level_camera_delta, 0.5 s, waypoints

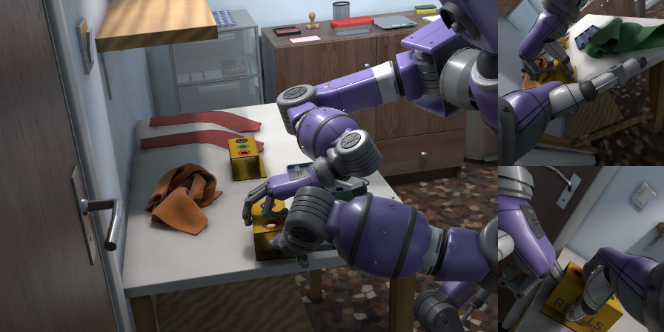R -8 608 998, -41 91 -2, -91 -41 -4, 50, tips 15 -2 124, 21 37 73, 4 91 126, -13 93 121. L 40 664 896, -1 100 -3, 28 -2 -96, 65, tips 123 -19 41, 21 -42 64, 5 -158 97, -18 -146 96. Base. Camera 1432, -4 43 90, 100 8 0

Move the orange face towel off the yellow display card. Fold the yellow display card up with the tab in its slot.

R496504500500501505483t503509501i498496499m500499500r500499500 L501509498495500497485i500500500m500513514r499505505
